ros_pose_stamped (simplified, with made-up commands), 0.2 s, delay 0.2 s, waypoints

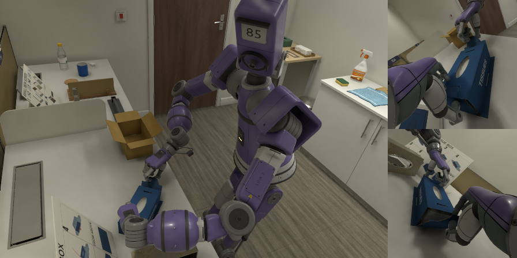R 401 -30 901, 35 21 -91, 78 47 41, 4, tips 17 32 104, 18 60 105, 7 43 70, -10 40 63. L 502 144 888, 3 -27 -96, -12 95 -28, 33, tips 16 -14 109, 15 -80 110, 6 -43 74, -10 -40 66. Base. Camera 539 805 1769, -28 -77 -57, -95 29 8
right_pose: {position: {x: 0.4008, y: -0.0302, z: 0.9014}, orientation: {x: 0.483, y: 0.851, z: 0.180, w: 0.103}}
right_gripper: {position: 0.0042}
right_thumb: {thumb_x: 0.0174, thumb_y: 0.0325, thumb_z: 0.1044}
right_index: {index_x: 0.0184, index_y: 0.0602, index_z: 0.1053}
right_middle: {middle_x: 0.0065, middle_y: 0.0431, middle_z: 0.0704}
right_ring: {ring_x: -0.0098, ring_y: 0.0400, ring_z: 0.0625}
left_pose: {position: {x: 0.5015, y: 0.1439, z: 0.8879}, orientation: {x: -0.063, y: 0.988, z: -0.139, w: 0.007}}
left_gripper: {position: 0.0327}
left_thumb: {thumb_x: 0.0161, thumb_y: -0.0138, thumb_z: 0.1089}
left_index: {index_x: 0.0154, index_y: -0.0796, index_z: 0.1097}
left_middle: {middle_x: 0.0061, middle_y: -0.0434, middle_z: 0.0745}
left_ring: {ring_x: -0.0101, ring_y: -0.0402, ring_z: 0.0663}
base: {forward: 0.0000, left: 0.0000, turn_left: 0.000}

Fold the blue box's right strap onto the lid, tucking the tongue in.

right_pose: {position: {x: 0.3960, y: -0.0394, z: 0.8959}, orientation: {x: 0.495, y: 0.853, z: 0.143, w: 0.083}}
right_gripper: {position: 0.0031}
right_thumb: {thumb_x: 0.0174, thumb_y: 0.0305, thumb_z: 0.1064}
right_index: {index_x: 0.0174, index_y: 0.0612, index_z: 0.1083}
right_middle: {middle_x: 0.0065, middle_y: 0.0431, middle_z: 0.0744}
right_ring: {ring_x: -0.0098, ring_y: 0.0400, ring_z: 0.0666}
left_pose: {position: {x: 0.5001, y: 0.1444, z: 0.8819}, orientation: {x: -0.059, y: 0.990, z: -0.132, w: 0.004}}
left_gripper: {position: 0.0181}
left_thumb: {thumb_x: 0.0176, thumb_y: -0.0179, thumb_z: 0.1075}
left_index: {index_x: 0.0163, index_y: -0.0729, index_z: 0.1098}
left_middle: {middle_x: 0.0061, middle_y: -0.0434, middle_z: 0.0746}
left_ring: {ring_x: -0.0102, ring_y: -0.0398, ring_z: 0.0666}
base: {forward: 0.0001, left: 0.0003, turn_left: 0.000}
